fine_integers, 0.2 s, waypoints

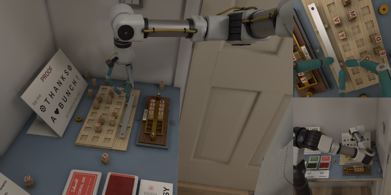R 538 -340 95, 0 1 -100, 88 -47 0, 23, tips 0 -27 199, 12 7 199, -12 7 199. Base. Camera 117 277 691, 35 -68 -64, -87 -49 5
53755,-33968,9452,-26866,-16146,-77,2303,0,-2667,19918,1157,674,19947,-1171,706,19946,0,0,0

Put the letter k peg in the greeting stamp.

55510,-33985,9501,-30195,-8661,-3,2340,0,-2694,19921,1145,674,19952,-1159,707,19951,10,-12,0
